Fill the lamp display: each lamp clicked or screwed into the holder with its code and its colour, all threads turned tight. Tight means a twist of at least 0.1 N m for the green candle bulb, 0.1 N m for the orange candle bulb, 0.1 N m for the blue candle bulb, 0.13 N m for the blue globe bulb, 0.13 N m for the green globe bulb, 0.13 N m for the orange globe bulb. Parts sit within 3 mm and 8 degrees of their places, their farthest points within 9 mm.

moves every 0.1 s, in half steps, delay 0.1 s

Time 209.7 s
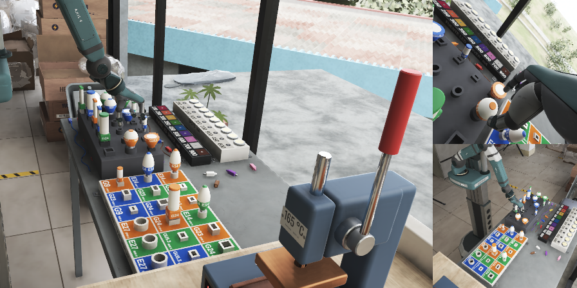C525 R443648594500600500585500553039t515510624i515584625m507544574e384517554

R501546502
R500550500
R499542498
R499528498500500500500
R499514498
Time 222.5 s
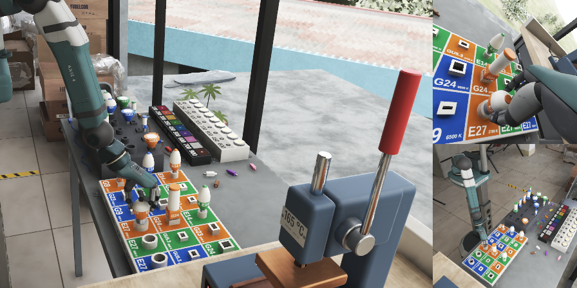C525 R467670503500600500599500488027t516517625i515574625m507545570e403537507

Rt501495500i499504500
Rt495497500i504503500
Rt487500500i513500500
Rt480505500i518495500
Rt481508500i517492500
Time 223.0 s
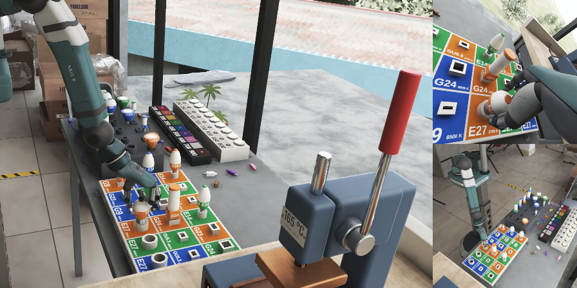C525 R467670503500600500599500488034t508513624i523578626m507545570e403536507

Rt491510500i509491499
Rt502514500i499488498
Rt510517500i493485497
Rt513512500i492487497
Rt513511500
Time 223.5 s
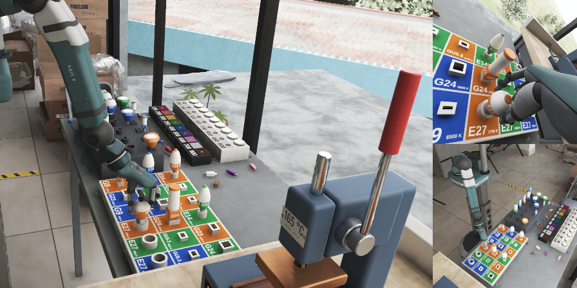C525 R467670503500600500599500488017t496524625i534567625m507545570e403536507

Rt513510500i492489497
Rt513511499i491489497
Rt514512498i490489497
Rt515513497i491488496
Rt514515496i491487496
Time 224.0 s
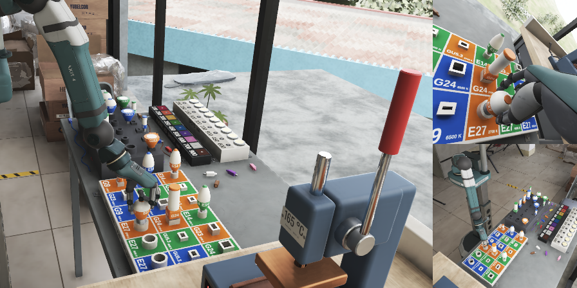C525 R467670503500600500599500488024t505519625i525571626m507545570e403536507

Rt513516496i493486496
Rt511517497i495485497
Rt505500500i496501500
Rt503497499i498503500
Rt501495499i499505500
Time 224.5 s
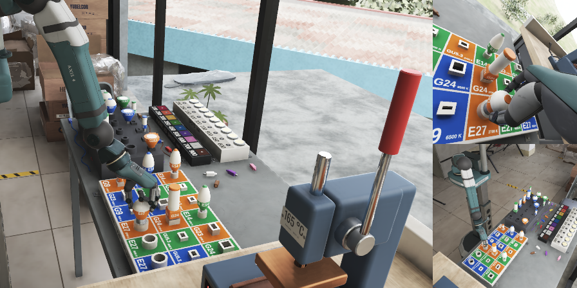C525 R467670503500600500599500488029t516516625i514575625m507545570e403536507

Rt498496500i502504500
Rt490499500i509502500
R499500498t482503500i517497500
Rt480508500i519493500
Rt487509500i513491500
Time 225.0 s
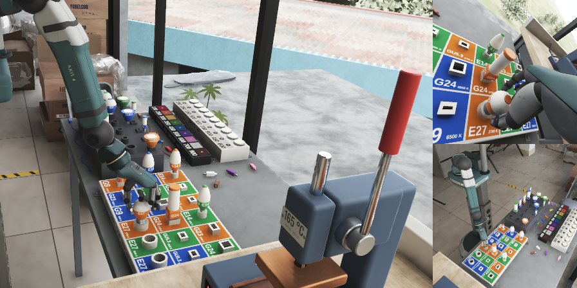C525 R467670503500600500599500488032t503514624i527577625m507545570e403536507

Rt498512500i503489499
Rt507515500i494485498
Rt510516499i491484496
Rt513511500i492487497
Ri492488497
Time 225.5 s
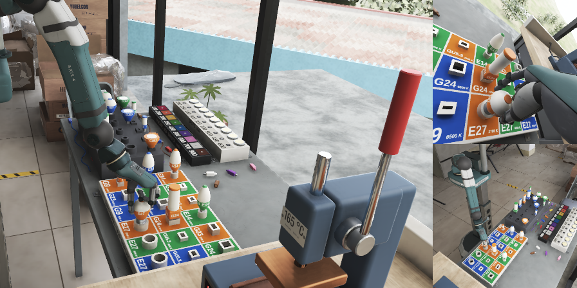C525 R467670503500600500599500488017t497524624i534567625m507545570e403536507

Rt514510499i491488496
Rt514511498i490488496
Rt515512498i490488496
Rt515514497i490487496
Rt515515497i492486496
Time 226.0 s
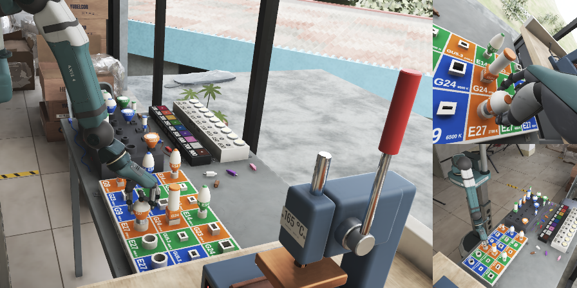C525 R467670503500600500599500488025t506518625i524572626m507545570e403537507

Rt513517496i494484496
Ri497484497
Rt503499500i497501500
Rt501496500i499504500
Rt499495500i500504500
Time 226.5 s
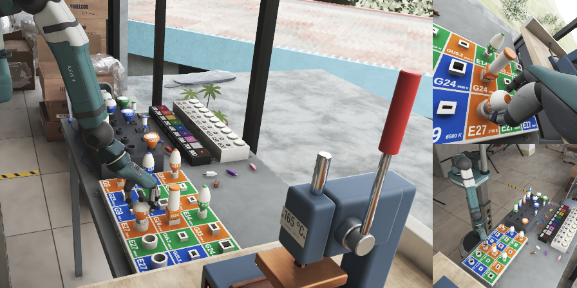C525 R467670503500600500599500488029t517516625i514576625m507545570e403537507

R500500500t493497500i506502500
Rt485501500i514499500
Rt480506500i519494500
Rt483508500i517492500
Rt493510500i507490500
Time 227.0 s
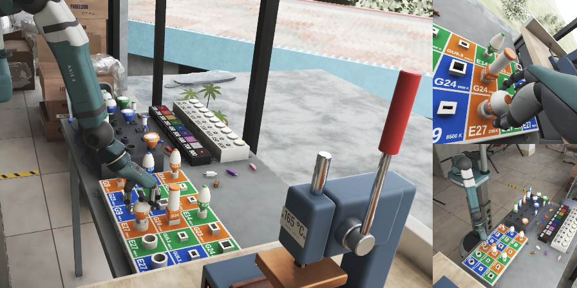C525 R467671503500600500599500488030t499515625i531575626m507545570e403537507

Rt504515500i497487498
Rt510517499i491484496
Rt513511500
Rt513510500i493488497
Rt513510499i492489496
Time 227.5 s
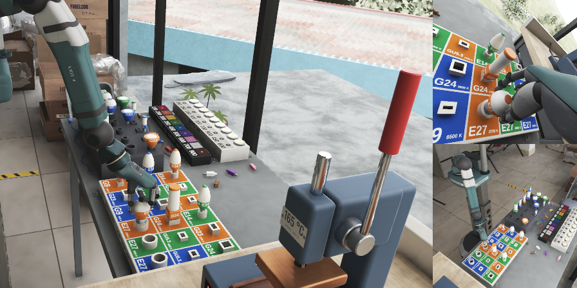C525 R467671503500600500599500488018t498524625i533567625m507545570e404537507

Rt514511498i491489496
Rt514512498i490489496
Rt515513497i491488496
Rt514514497i491487497
Rt513516497i492486497
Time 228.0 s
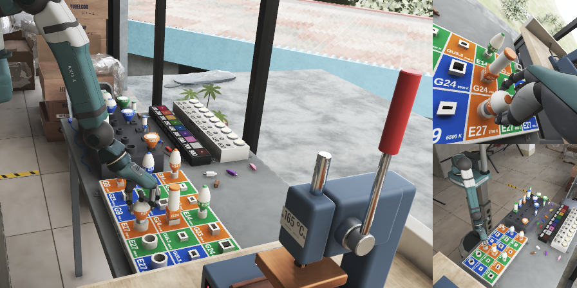C525 R467671503500600500599500488025t508518625i523572625m507545570e404537507

Rt511517497
Rt505499499i497501500
Rt502496499i499503500
Rt501495499i499505500
Rt497497500i503503500
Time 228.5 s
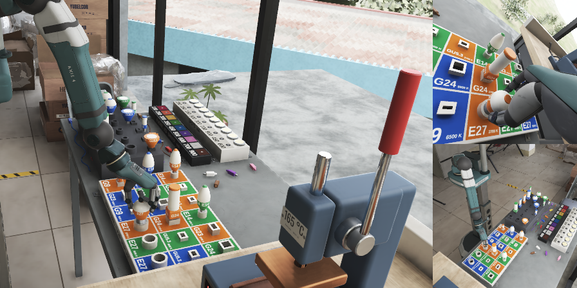C525 R467671503500600500599500488031t517515624i514576625m507545570e404537507

Rt489500500i511501500
Rt481504500i518496500
Rt480508500i518493500
Rt488509500i510491499
Rt500513500i501488499
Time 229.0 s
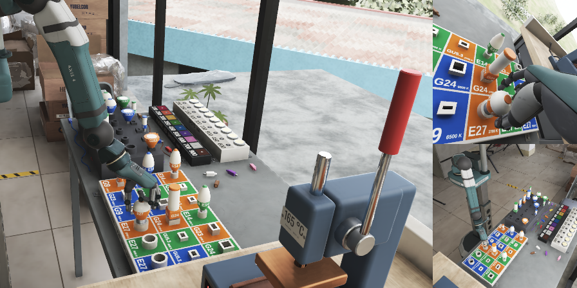C525 R467670503500600500599500488027t496517625i534573626m507545570e403537507

Rt509516500i494485498
Rt511516499i492485496
Rt513511500i492488497
Rt514510500i492488497
Rt514510499i491489496
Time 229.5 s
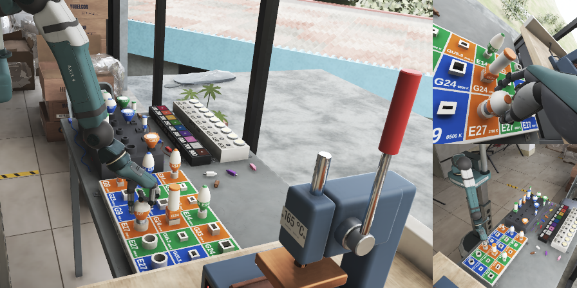C525 R467670503500600500599500488018t498523625i533567625m507545570e404537507

Rt515512498i491489496
Rt515513498i490488496
R498500501t515514497i491487496
Rt514515496i492486496
Rt512516496i494485496
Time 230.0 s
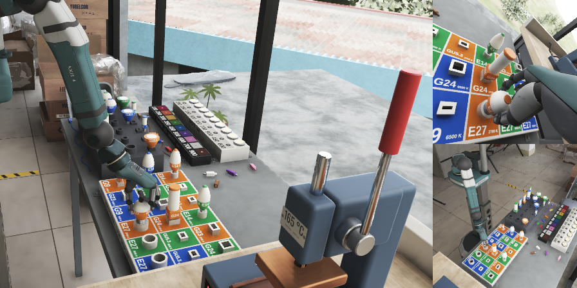C525 R467671503500600500599500488026t510518625i521573625m507545570e404537507

Rt510517497i497484497
Rt503498500i497502500
Rt502495500i499505501
Rt499495500i501505500
Rt492497500i508502500
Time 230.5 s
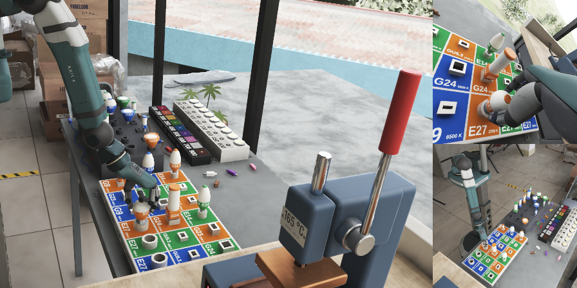C525 R467671503500600500599500488032t517515625i514577626m507545570e404537507

Rt483502500i515498500
Rt480507500i519494500
Rt485509500i514492500
Rt496511500i505490499
Rt506515500i496486498
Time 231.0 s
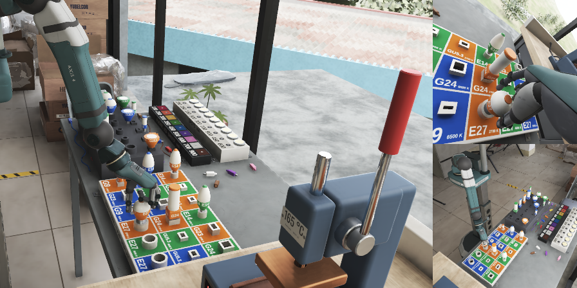C525 R467671503500600500599500488024t495519625i535571626m507545570e404537507

Rt510517499i492484496
Rt512511500i492487497
Rt513510500i492488497
Rt513510499i491488496
Rt514511498i491488496
